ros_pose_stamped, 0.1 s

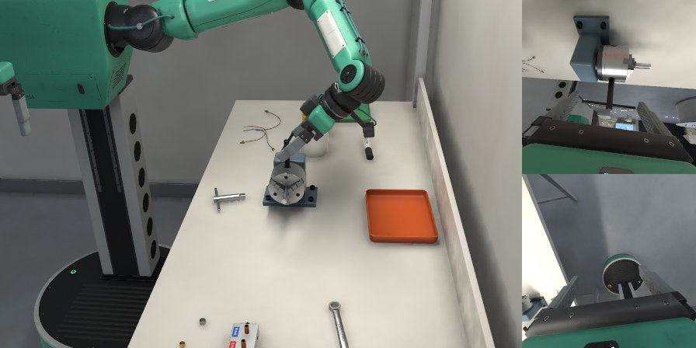R 569 100 303, 0 0 -100, 0 -100 0, 110. L 350 630 172, -10 -70 -71, 99 -16 3, 110. Camera 1511 750 756, -86 -14 -49, -13 99 -5
right_pose: {position: {x: 0.5693, y: 0.1004, z: 0.3033}, orientation: {x: 1.000, y: 0.000, z: -0.001, w: 0.001}}
right_gripper: {position: 0.1100}
left_pose: {position: {x: 0.3501, y: 0.6295, z: 0.1719}, orientation: {x: 0.709, y: 0.594, z: -0.282, w: 0.255}}
left_gripper: {position: 0.1100}

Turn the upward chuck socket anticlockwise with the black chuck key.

right_pose: {position: {x: 0.5692, y: 0.1005, z: 0.3034}, orientation: {x: 1.000, y: 0.000, z: 0.000, w: 0.001}}
left_pose: {position: {x: 0.3502, y: 0.6293, z: 0.1730}, orientation: {x: 0.713, y: 0.599, z: -0.271, w: 0.244}}
